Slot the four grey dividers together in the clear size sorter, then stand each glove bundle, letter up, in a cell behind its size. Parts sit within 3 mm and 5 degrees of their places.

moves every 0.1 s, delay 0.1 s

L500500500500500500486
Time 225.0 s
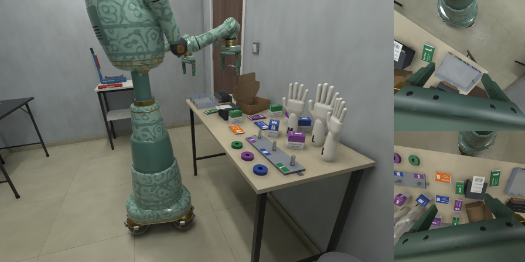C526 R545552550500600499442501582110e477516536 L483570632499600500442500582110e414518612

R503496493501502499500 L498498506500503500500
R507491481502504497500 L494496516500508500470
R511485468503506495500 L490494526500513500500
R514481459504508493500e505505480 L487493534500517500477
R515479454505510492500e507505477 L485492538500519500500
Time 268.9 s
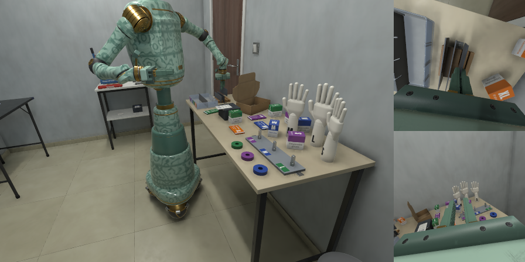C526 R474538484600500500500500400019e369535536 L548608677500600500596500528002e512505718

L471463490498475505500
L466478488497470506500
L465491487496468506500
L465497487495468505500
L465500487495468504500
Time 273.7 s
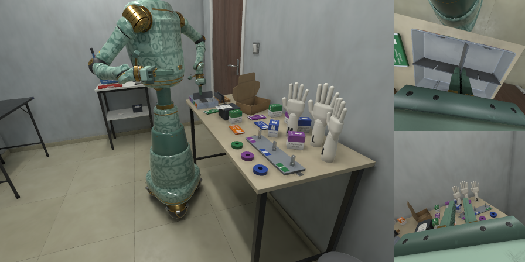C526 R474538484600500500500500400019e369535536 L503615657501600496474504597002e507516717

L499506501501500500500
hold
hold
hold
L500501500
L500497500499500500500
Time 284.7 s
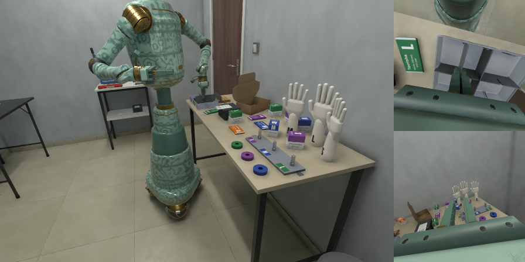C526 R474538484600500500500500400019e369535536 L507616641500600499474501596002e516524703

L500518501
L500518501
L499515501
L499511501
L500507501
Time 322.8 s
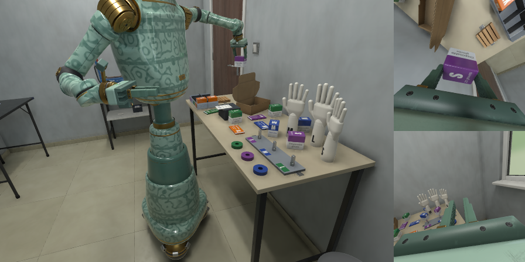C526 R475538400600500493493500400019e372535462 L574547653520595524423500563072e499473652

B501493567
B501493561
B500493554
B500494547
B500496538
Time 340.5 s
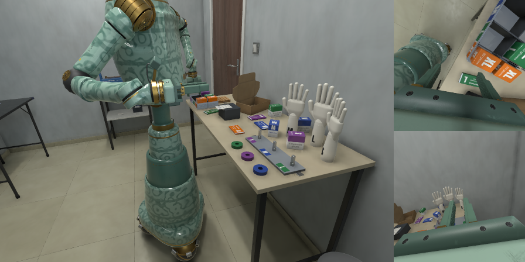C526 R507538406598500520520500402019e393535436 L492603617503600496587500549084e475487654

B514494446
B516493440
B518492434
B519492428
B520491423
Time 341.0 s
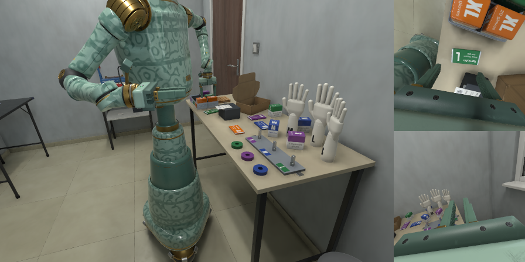C526 R490538392600500499499500400019e385535445 L519603601502600496595500530084e510487641

B521491420
B521491419
B521490418
B522490418
B521491419
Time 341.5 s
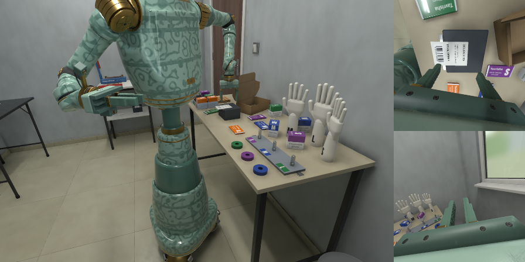C526 R461538378595500470470500405019e376535459 L550603570500600495600500501084e553487610

B520491422
B519491426
B518492431
B517493437
B515494444
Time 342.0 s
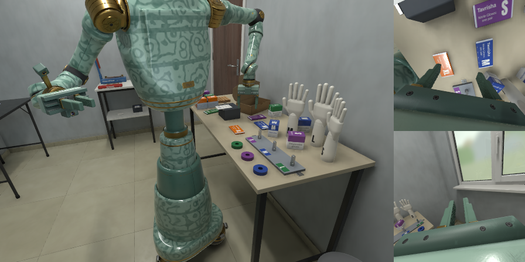C526 R430538373583500444444500417019e371535475 L570603532499600495596500473084e584487570

B513495452
B511496460
B508496469
B506497478
B503499488
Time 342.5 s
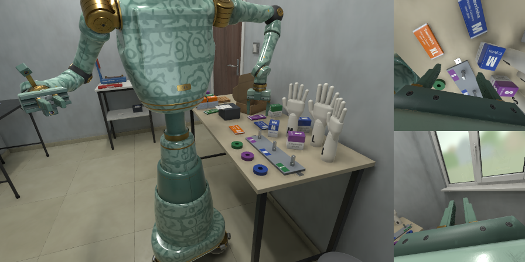C526 R412538374572500431431500428019e371535485 L576603507498600496590500457084e597487543

hold
hold
hold
hold
hold
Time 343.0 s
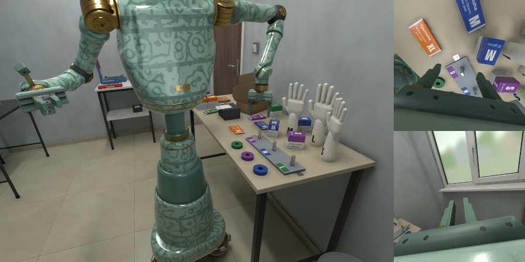C526 R409538375571500430430500429019e371535486 L577603505498600496589500455084e598487539

L506491507500496500500
L513481516500490500500
L523474529500482500500e480467533
L532472539500476500500
L540474544500472501500
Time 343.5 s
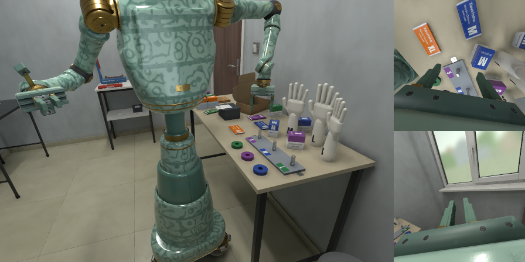C526 R409538375571500430430500429019e371535486 L580598509499600495593500464084e593479548

L546478543500471501500
L552487536500474500500e496478499
L556496528499477500500e502496496
L558511514499484500500e509518494
L558524500499491500500
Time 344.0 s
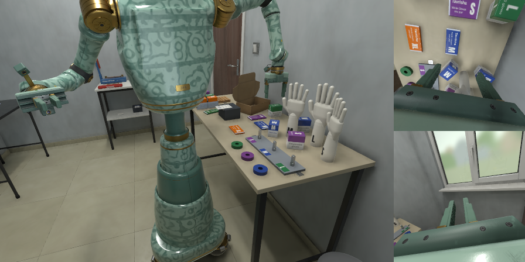C526 R409538375571500430430500429019e371535486 L607587531501600495599500517084e587465553

L556530482499503500500
L552528469498513499500
L539521459498523499500
L526515455499530499500
L514518465499525499500
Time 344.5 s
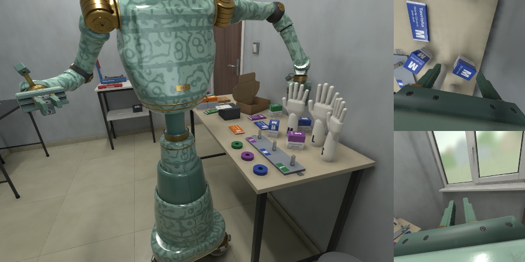C526 R409538375571500430430500429019e371535486 L635600522500600491600500506084e597485541

L507523479499515499500
L503518491500507500500
L500508497
hold
hold
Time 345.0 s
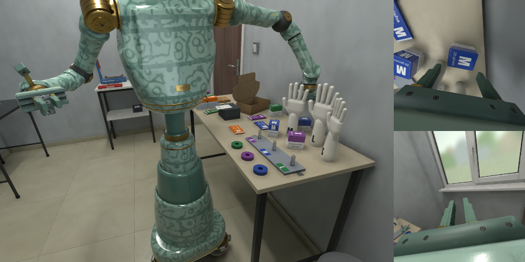C526 R409538375571500430430500429019e371535486 L640608511498600491598500480084e601494529

hold
hold
L503504506500498500500
L505508510
L504514507500498500500
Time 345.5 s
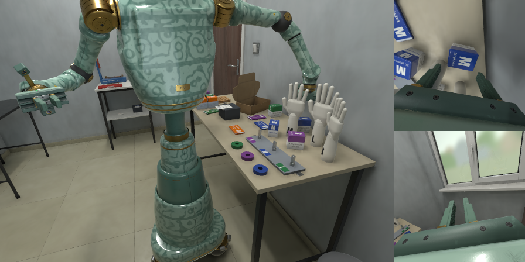C526 R409538375571500430430500429019e371535486 L640609512498600491598500481084e601494529

L501518503e497519495
L500518500
L500514501
L500508500
hold
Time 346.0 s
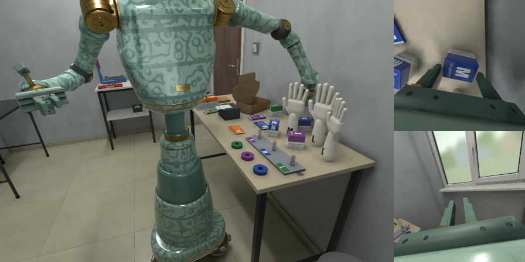C526 R409538375571500430430500429019e371535486 L641617514498600491599500483084e600503525

L500500500
hold
L500499500500500500486
hold
hold
hold
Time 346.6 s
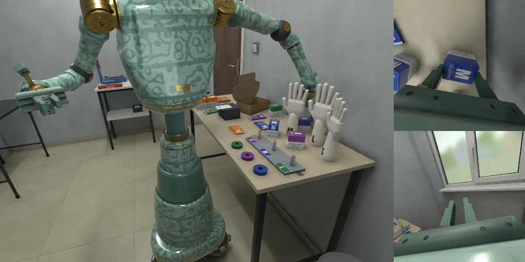C526 R409538375571500430430500429019e371535486 L641618514498600491599500483072e600504525

L500499500
L500494500
L499487501
L494480508
L487476517500501499500
L479477528
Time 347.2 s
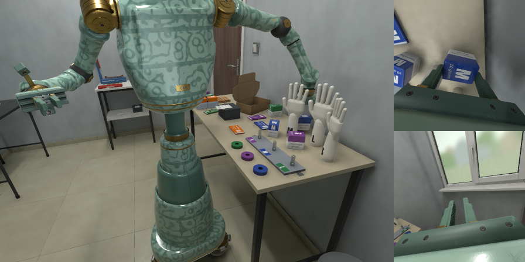C526 R409538375571500430430500429019e371535486 L641614514498600491599500483072e600498528

L473480535500501500500
L468483536500502501500
L464484534
L460484528500502501500
L457483521
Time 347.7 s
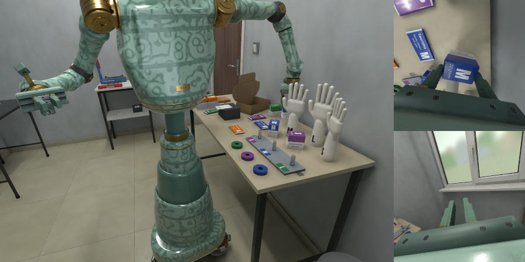C526 R409538375571500429429500429019e371535486 L625603532499600491598499480072e597481542

L454483510500502500500
L453483501
L455484492500502501500
L458486486
L459488480500501501500
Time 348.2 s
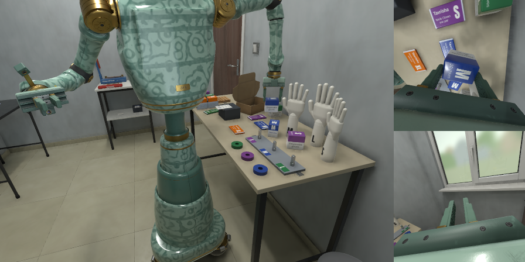C526 R409538375571500429429500429019e371535486 L602594537499600491597499477072e594467545

L459489477500501501500
L464493480500502501500
L474499486
L486502492
Le499504503
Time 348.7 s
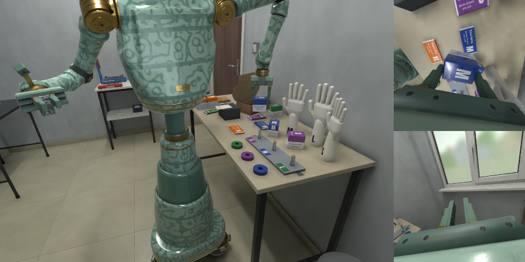C526 R409538375571500429429500429019e371535486 L583590526498600491597500475072e599464531

L499500500
hold
hold
B497500504
B490499513
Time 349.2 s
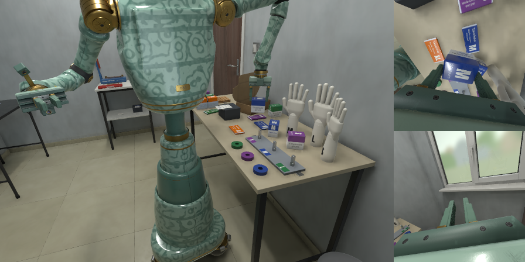C526 R409538375571500430430500429019e371535486 L581590526498600491597500475072e599465532

B482499525
B473498536
B465497547
B458496557
B453495565
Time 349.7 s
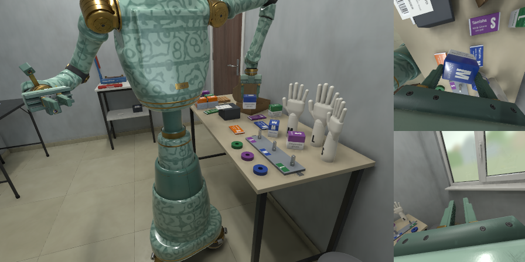C526 R416538379578500437437500422019e366535485 L571590547498600491599500485072e588465554

B448494571
B444493575
B442493578
B442493579
B443493578
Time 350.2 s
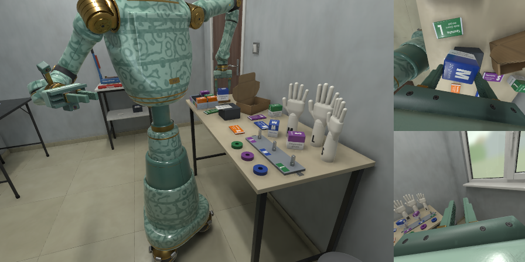C526 R429538391592500460460500408019e353535481 L535590594501600491599500512072e549465606

B445494575
B449494570
B454495564
B459496556
B466497546
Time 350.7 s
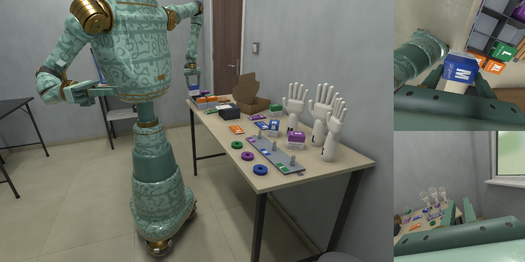C526 R439538407599500486486500401019e342535473 L486590631504600491593500538072e497465646

B474498535
B483499523
B492499511
hold
hold
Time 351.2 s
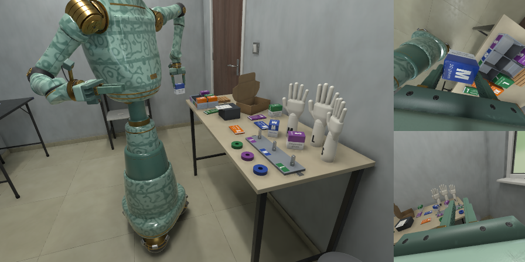C526 R442538415600500498498500400019e338535469 L463590643505600492587500548072e472465659

hold
hold
L511500506500502500500
L526500512500503500500e509496494
L539500518500505500500e512495492
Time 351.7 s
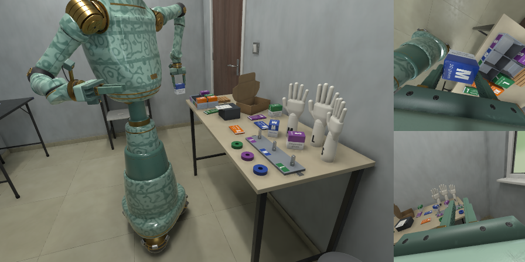C526 R442538414600500498498500400019e338535469 L465590643504600492588500547072e473464658

L546500522500506500500e509496494
L549499524500506500500
L549499525501506500500
L549500524500506499500
L549500524500507499500
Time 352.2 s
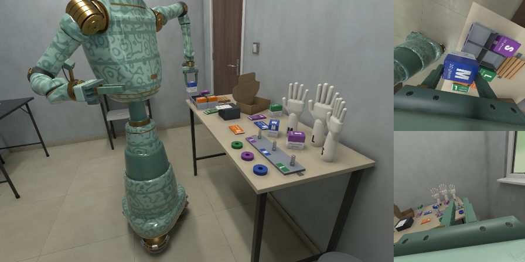C526 R442538414600500498498500400019e338535469 L489590654503600492592500538072e475464657

L550501524500507499500
L547503523501506500500
L536509517501505500500
L522513511
L510510505500501499500
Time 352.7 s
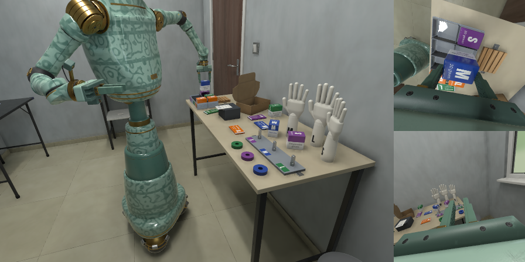C526 R442538414600500498498500400019e338535469 L513592666502600491596501528072e472478661

hold
hold
hold
L499500500
hold
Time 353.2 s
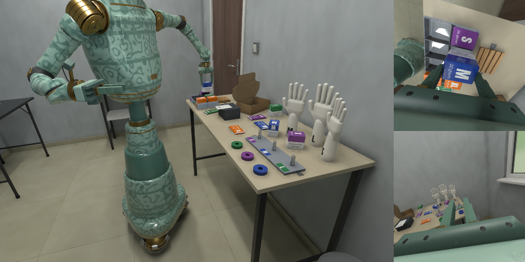C526 R442538414600500498498500400019e338535469 L516595668503600491596500527072e471483661

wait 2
L500503498
L500509497
L500520498
L500530500
L500533500
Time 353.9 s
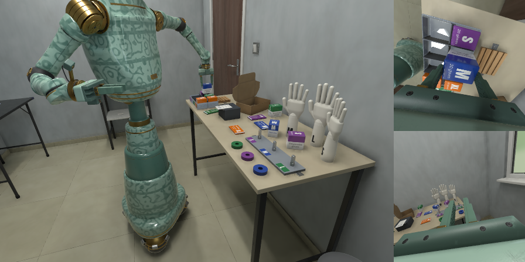C526 R442538414600500498498500400019e338535469 L516600667502600491596500527072e470488661

L501529500
L501524500
L500520500
L500514500
L500508500
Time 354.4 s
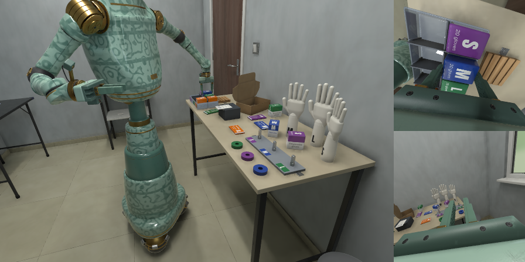C526 R442538414600500498498500400019e338535469 L516615667502600491596500527072e468506659

L500503500
L500501500
hold
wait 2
L500500499
L500500498
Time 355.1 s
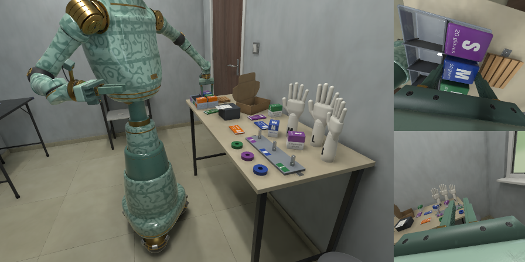C526 R442538414600500498498500400019e338535469 L516617667502600491596500527072e468509658

hold
hold
hold
L500500500500500500503
hold
